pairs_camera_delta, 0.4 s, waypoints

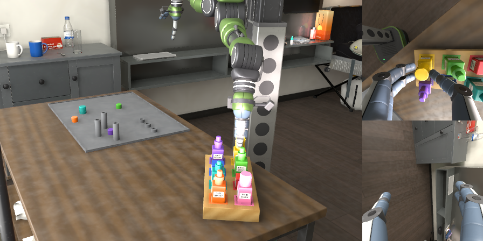R -71 -508 2136, -34 52 78, -39 -84 39, 126, tips 0 -75 146, 12 74 147, -12 74 147. L 173 51 1151, 2 85 53, -19 53 -83, 26, tips 0 21 146, 12 -22 146, -12 -22 147. Base. Camera 574, 2 -93 -36

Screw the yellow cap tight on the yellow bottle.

R: position x=+0 y=+0 z=+0 rotation rx=+0.0 ry=-0.2 rz=-0.2 | L: position x=-2 y=+2 z=+2 rotation rx=-0.6 ry=+39.8 rz=+15.2 grip=-21 thumb thumb_x=+0 thumb_y=-17 thumb_z=-7 index index_x=+0 index_y=+12 index_z=-3 middle middle_x=+0 middle_y=+12 middle_z=-4 | base forward=+0 left=+0 turn_left=-0.1
